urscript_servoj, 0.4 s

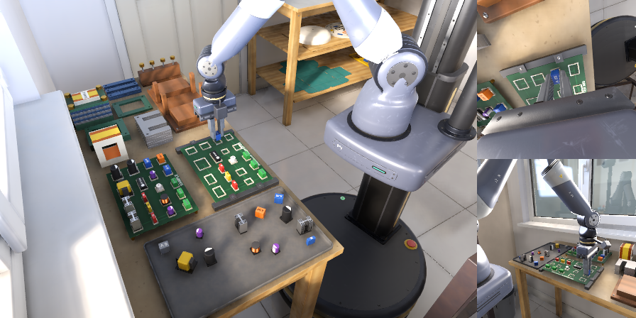R joints 47 48 92 0 39 54, 363 -327 47, 0 -1 -100, -98 20 -1, 15. Torso joints 487. Base. Camera 832 337 655, -48 -58 -66, -76 65 -2
servoj([0.8240, 0.8402, 1.6061, -0.0020, 0.6866, 0.9502])
rq_move(221)
set_torso([0.487])
set_base([0.000, 0.000, 0.0000])

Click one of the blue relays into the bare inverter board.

servoj([0.8149, 0.8413, 1.6090, -0.0083, 0.6834, 0.9657])
rq_move(255)
